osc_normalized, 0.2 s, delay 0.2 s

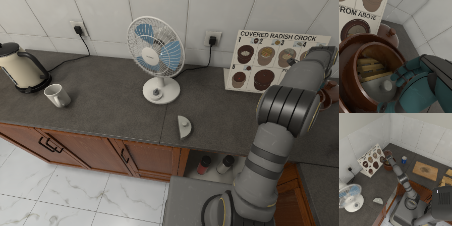R 533 -308 178, -3 -3 -100, 42 -91 2, 41, tips 13 13 104, 18 66 105, 3 66 105. Base. Camera 13 169 643, 59 9 -80, 15 -99 0

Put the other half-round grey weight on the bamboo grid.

[-0.080, 0.295, 0.005, -0.047, 0.061, 0.192, -0.04, 0.000, 0.000, 0.000, 0.000, 0.000, 0.000, 0.000, 0.000, 0.000, 0.000, 0.000, 0.000]
